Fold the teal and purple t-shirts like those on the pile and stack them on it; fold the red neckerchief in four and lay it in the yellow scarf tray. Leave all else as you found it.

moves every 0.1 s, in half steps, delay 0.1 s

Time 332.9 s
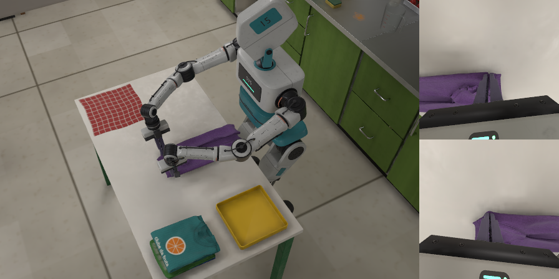C550 R441933593518597483589491545003e469864668 L456933562496597526411509455006e533867545

hold
L500508498
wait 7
R502510500
hold
R502508500
hold
hold
hold
L501506496
hold
L501508496
hold
R502510500
hold
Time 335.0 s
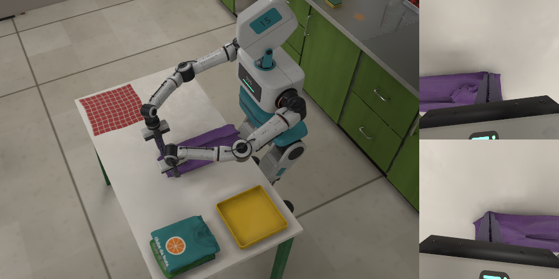C550 R441933593518597483589491545003e469864668 L456933562496596526411509455003e533867545

hold
R502508500
hold
hold
hold
hold
hold
R502510500
hold
R502508500
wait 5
R502510500
hold
hold
hold
R504496503497500504500 L504496499495500503500
R507480505495500509500 L506480499491500509500
R511464508490500517495 L512464504490500517500
R515456508487500522500 L517456506489502523500
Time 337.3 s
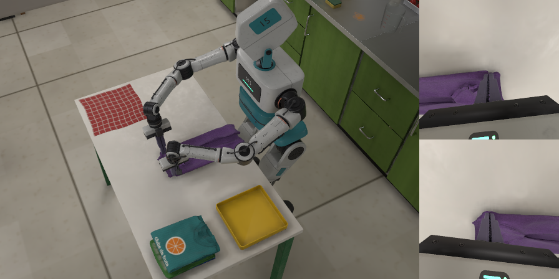C550 R442930593513597480589497545003e467865673 L457930562491597522411502454003e536868541

R519458511489500523500 L521458509489502523500
R521462511489498523500 L521462509489500523500
R523464511487498522500 L523464511489500523500
R526466514486500524500 L526466514488500525500
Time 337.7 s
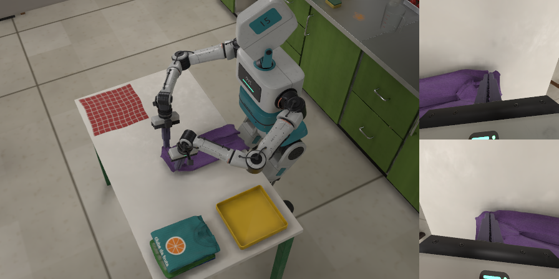C550 R446921596495595471588518545002e463863688 L461921563473596513412481455003e548868530

R528468514488500525500 L528468514486502524500
R528472514489500523500 L530472514489502523500
R525478512492500517500e499492532 L525480512492500517500
R519486509494498511500e499490520 L517486510494500511500
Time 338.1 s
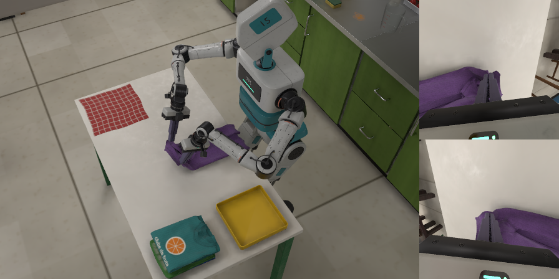C550 R452914599478590462583538542002e463861698 L467914566456590504417462458003e558868523

R509494505497500506500 L509494505495500505500
L504500501498500502500
R500500500
hold
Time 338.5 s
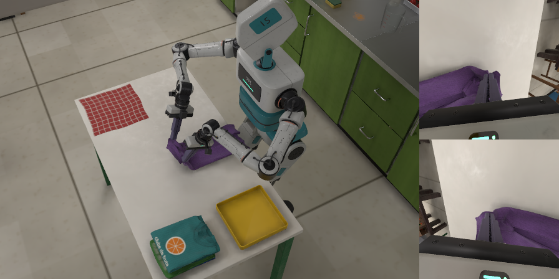C550 R454913600475588460581542541002e463860701 L469913567453588502419458459003e560868522

hold
B499500500
B493500500
B482500500
B470500500
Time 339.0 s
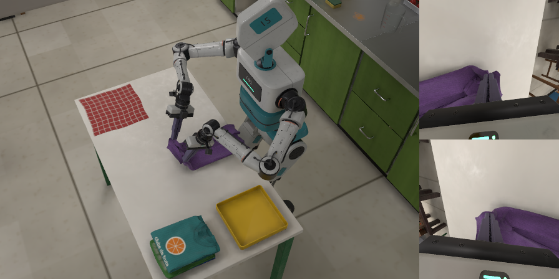C550 R456913601475588460581541541002e464860702 L471913568453588502419458459003e561868522

L502496502 B459500500
B450500499
B443500499
B438500500
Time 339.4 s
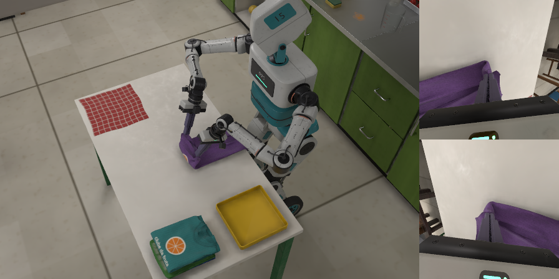C550 R473913610475588460581542541002e479860709 L488913577453588502419458459003e576868530

B436500500
B438500500
B441500499
B447500499
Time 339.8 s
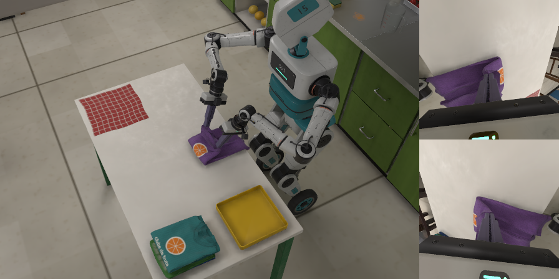C550 R498913622475588460581542541002e504860722 L513913590453588502419458459003e601868543

B455500500
B464500500
B475500500
B488500500
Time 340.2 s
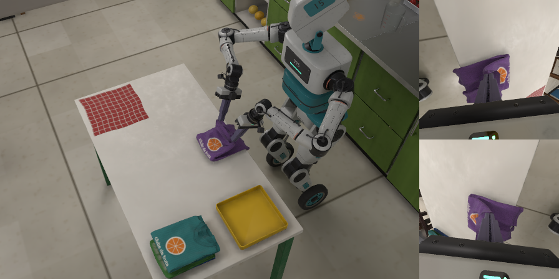C550 R515913631474588460581542541002e522860732 L529913599453588502419458460003e619868552

hold
hold
hold
hold
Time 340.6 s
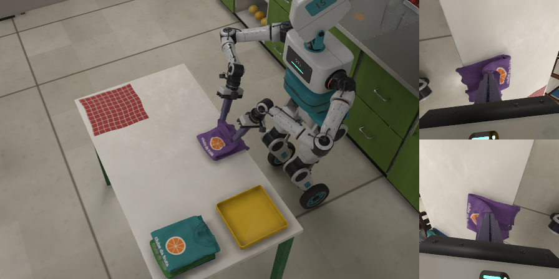C550 R516913632475588460581542541002e525860733 L530913599453588502419458459003e622868554

hold
hold
hold
R502506500499500504500 L504506501500500502500
R506514503497500506500 L506514501497500506500
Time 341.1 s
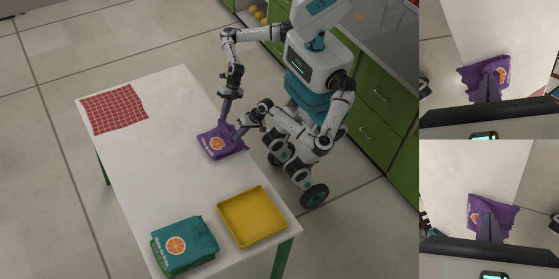C550 R516913632474588460581542541002e525860733 L531913599453588502419458460003e621868554

R510522503495500509500 L510522503495500509500
R511526506494500511500 L514526504494500511500
R513526506494500511500 L516528504496500514500
R513528506494500513500 L515528506494500513500
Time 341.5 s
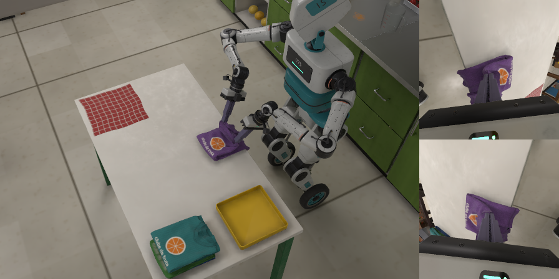C550 R518918633468585457578549539002e525863735 L533918600446584499422451461003e625871553

R513526506494500513500 L513526506494500513500
R515526506494500513500 L513526506494500511500
R515526506492498513500 L515524506494500511500
R513524506492500511500 L515524506494500511500
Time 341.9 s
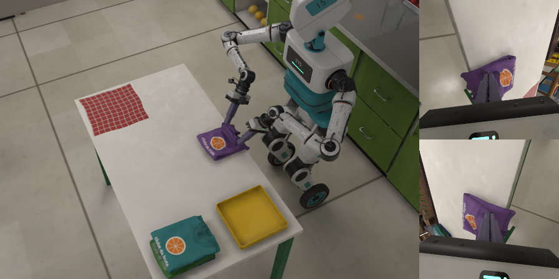C550 R521924634460579453572559537002e527868737 L536924601439579496427442463003e631875552

R511518506495500509500 L511520506495500509500
R508514503497500508500 L508512503495500507500
R504508503 L504506503
hold
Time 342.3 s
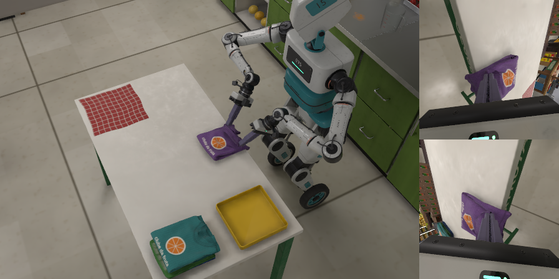C550 R523927635455574450568564534002e528873739 L539927602433574493432436466003e635879552

L500502500
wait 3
R498500500 L498500498
hold
hold
